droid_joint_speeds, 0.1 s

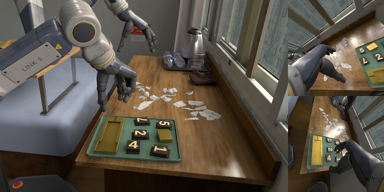R joints 79 33 -66 113 60 -94 -36, 402 -249 172, -1 -1 -100, 69 73 -1, 59, tips 15 11 124, 24 85 126, 6 86 125, -10 40 66, -21 39 59. L joints -58 44 33 100 -38 -98 6, 494 2 252, 0 0 -100, -100 0 0, 96, tips 15 12 123, 21 -106 124, 4 -106 125, -13 -107 122, -28 -104 102. Torso joints 593. Camera 378 -798 439, 17 89 -41, 99 -17 5

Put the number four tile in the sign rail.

[-0.66, 0.43, 0.00, -0.98, 0.60, 0.15, -1.20, 0.38, 0.000, -0.038, 0.001, 0.000, 0.000, 0.000, 0.000, 0.000, 0.000, 0.000, -0.011, 0.007, 0.000, 0.000, 0.000, 0.00, 0.00, 0.00, 0.01, 0.00, 0.00, 0.00, 0.00, 0.000, 0.000, 0.000, 0.000, 0.000, 0.000, 0.000, 0.000, 0.000, 0.000, 0.000, 0.000, 0.000, 0.000, 0.000, -0.001]
